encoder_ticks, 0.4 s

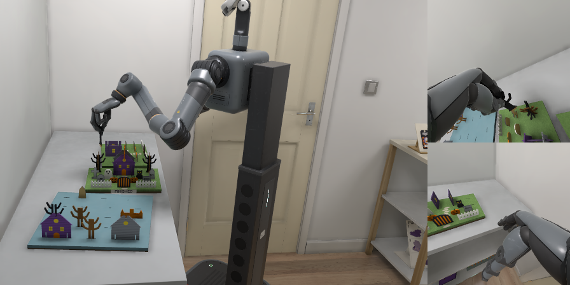R joints 26 72 -59 114 -135 27 -108, 430 -110 77, -10 52 -85, 99 2 -10, 96, tips 17 -13 122, 29 106 123, 6 107 125, -18 107 121. L joints -11 46 -3 133 6 -105 79, 427 427 224, 2 6 -100, -48 -88 -6, 0, tips 16 -41 123, 24 -54 125, 6 -54 124, -14 -42 57. Torso joints 808. Base. Camera -811 1639 764, 47 -82 -32, -85 -52 9
2343,2862,1377,3348,511,2354,823,96,17,-13,122,29,106,123,6,107,125,-18,107,121,1927,2575,2014,3557,2113,858,2945,0,16,-41,123,24,-54,125,6,-54,124,-14,-42,57,808,0,0,2048

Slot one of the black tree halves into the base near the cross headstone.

2343,2863,1377,3349,512,2354,823,96,17,-13,122,29,106,124,6,107,125,-18,107,121,2017,2564,1831,3534,2066,901,2954,0,22,-68,110,23,-38,117,6,-41,117,-13,-42,58,808,0,0,2048
